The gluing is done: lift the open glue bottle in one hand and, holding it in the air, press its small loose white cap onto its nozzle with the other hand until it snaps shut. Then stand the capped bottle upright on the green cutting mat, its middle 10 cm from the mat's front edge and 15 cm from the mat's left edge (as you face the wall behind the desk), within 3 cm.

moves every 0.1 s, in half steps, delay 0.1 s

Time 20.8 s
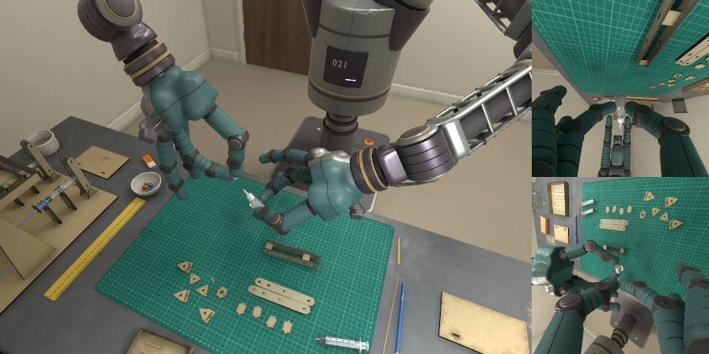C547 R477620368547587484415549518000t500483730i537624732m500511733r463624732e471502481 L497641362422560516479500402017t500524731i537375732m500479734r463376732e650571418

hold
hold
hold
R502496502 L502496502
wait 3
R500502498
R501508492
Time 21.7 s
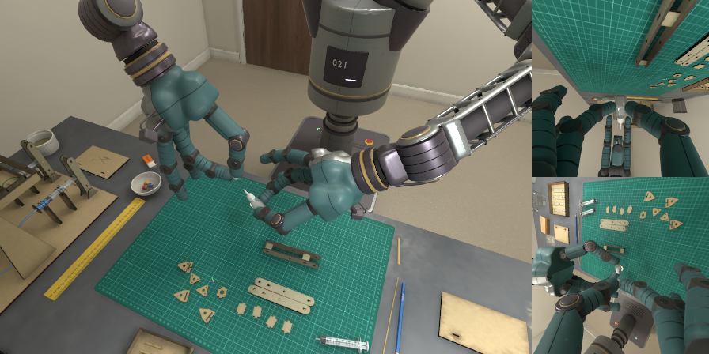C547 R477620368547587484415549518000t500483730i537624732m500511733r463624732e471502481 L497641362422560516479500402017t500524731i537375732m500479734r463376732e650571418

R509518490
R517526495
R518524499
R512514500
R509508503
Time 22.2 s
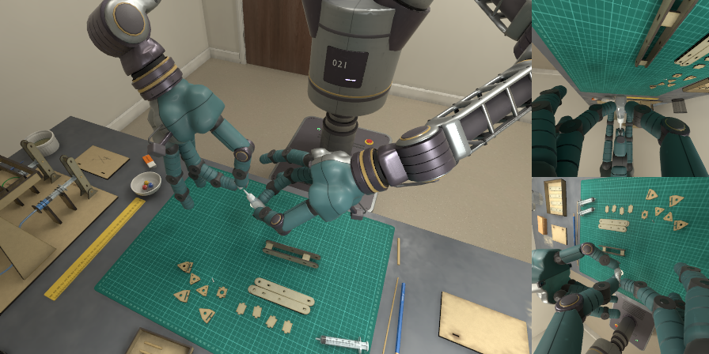C547 R480626366547587484415549518000t500483730i537624732m500511733r463624732e472506479 L497641362422560516479500402017t500524731i537375732m500479734r463376732e650571418

R509508503
R508508501
R506504501
R504500501
hold
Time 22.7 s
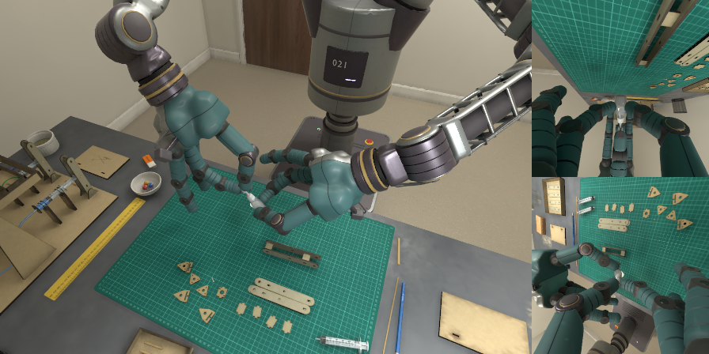C547 R482628365547587484415549518000t500483730i537624732m500511733r463624732e473507478 L497641362422560516479500402017t500524731i537375732m500479734r463376732e650571418

hold
hold
R504504501
R510512500
R514516502
R512514500
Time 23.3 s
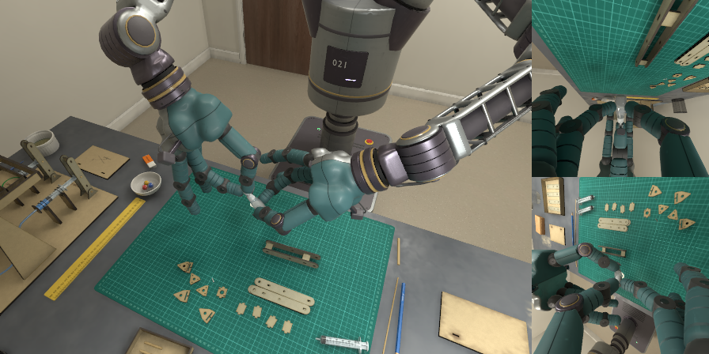C547 R483630365547587484415549518000t500483730i537624732m500511733r463624732e473508478 L497641362422560516480500402017t500524731i537375732m500479734r463376732e650571418

R512512500
R514514502
R514514502
R514514502
hold
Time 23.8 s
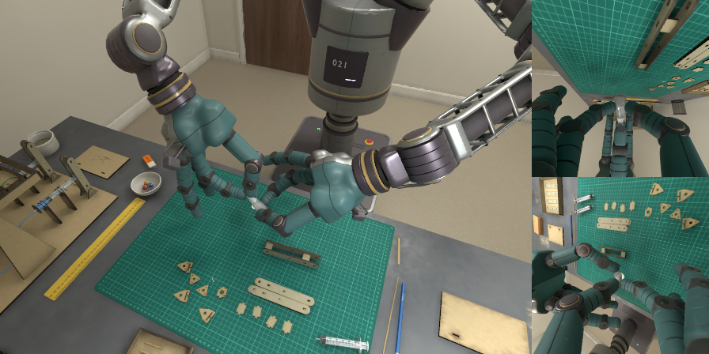C547 R485633365546587483415549518000t500483730i537624732m500511733r463624732e474508477 L498642362422561516480500402017t500524731i537375732m500479734r463376732e651571418

hold
hold
R507500503
R501494506
R497488507
R495486505
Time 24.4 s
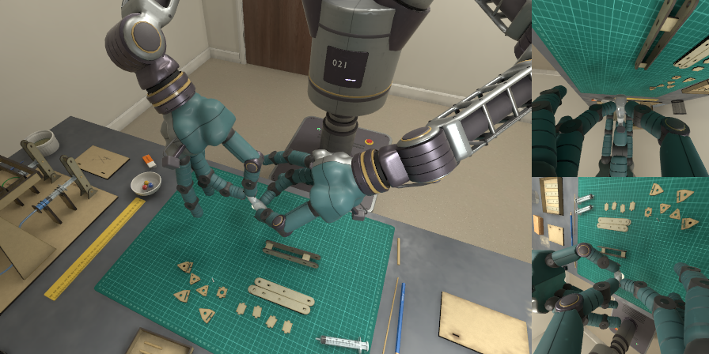C547 R484632365547587484415549518000t500483730i537624732m500511733r463624732e474508477 L498642362422560516480500402017t500524731i537375732m500479734r463376732e651571418

R495488505
R496490503
R496492503
R498492502
hold
hold
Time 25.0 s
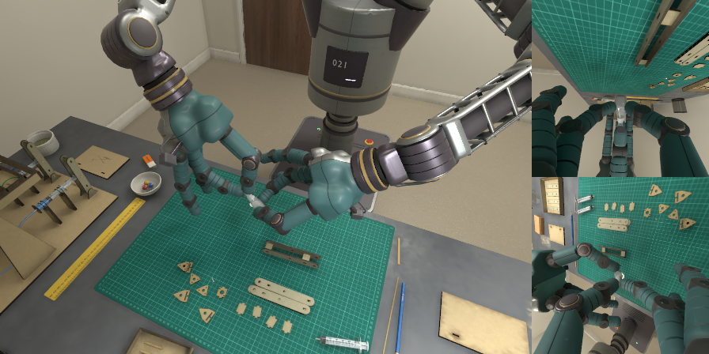C547 R483630365547587484415549518000t500483730i537624732m500511733r463624732e473508477 L497641362422560516479500402017t500524731i537375732m500479734r463376732e650571418

R500496502 Lt500485494m500525489
R502498502 Lt500499500m500501500
Lt500501500m500499500
L502496502t500501500m500499500
R501496504 L514486500t500502499m500499499
L534472496t500502499m500498499e517498503
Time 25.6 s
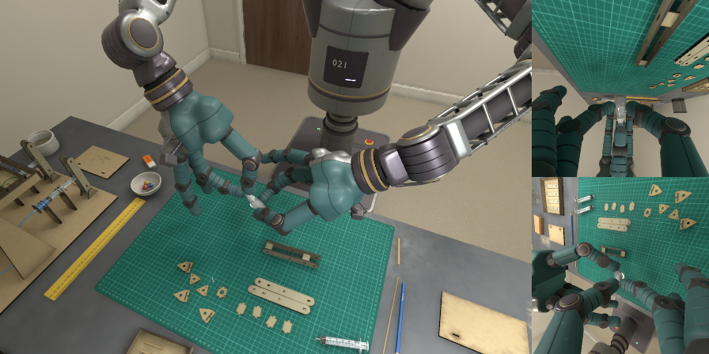C547 R484631365547587484415549518000t500483730i537624732m500511733r463624732e473508477 L497641362422560516479500402021t500526731i537375732m500477735r463376732e651571418

L566452493t500510500i500484492m500490500r500483492e544486507
R505496503 L592438491t500515501i500478488m500485501r500473485e563478512
R514496502501500504500 L606434492500498500500t500512501i500474484r500478487
R530496497502500512500 L609438498500496502500i500479486r500479485
R556494493504500524500 L610444506502490502500i500483487r500485489
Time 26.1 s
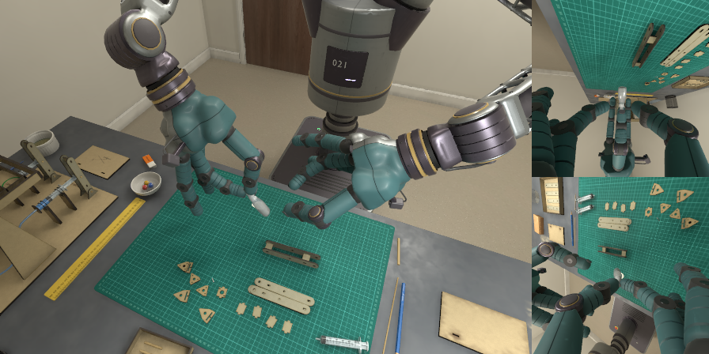C547 R485631365546588484414548518000t500483730i537624732m500511733r463624732e474507477 L517629360422561514482499402048t500539732i537352719m500463735r463352719e666565421

R583496488508500533500 L615448509502486502500i500489491r500488491
R607496486509500541500 L615452511502482502500t500501500i500494494r500494495e604468551
R619500482509500543500 L618456515502482500500e601470558
R623506481509500543500 L615460519502482500500i500498498r500498498
R619514482509500541500 L615462521500482500500
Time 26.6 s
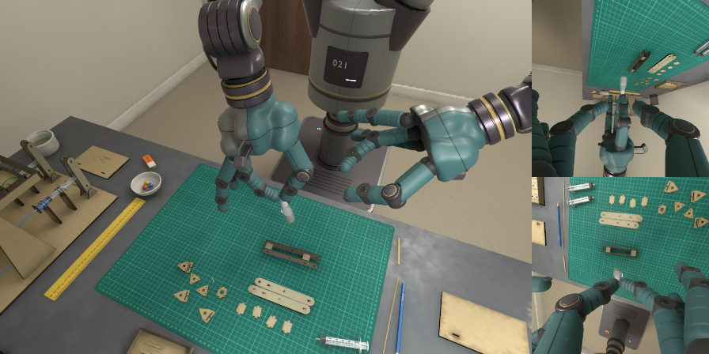C547 R507632361519598491404520521000t500483730i537624732m500511733r463624732e500495470 L546617363420560501498499400051t500541732i537337707m500462735r463337707e695554434

R613522483508500537500 L613466523500482502500
R601528485506498534500 L612470526502484502500
R583538488504498524500t500528487m500455473 L597476524502486502500
R561542492501500516500 L576480520502488500500
R538544496 L551486514502490500500
